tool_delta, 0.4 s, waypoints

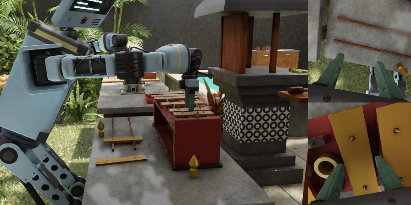R 146 288 1224, 0 100 0, 14 0 -99, 54. L -194 226 1729, 0 100 -1, 14 -1 -99, 54. Base. Camera 506, 0 22 98, 100 1 0

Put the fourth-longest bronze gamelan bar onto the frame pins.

R455505485500500497500 L500500500
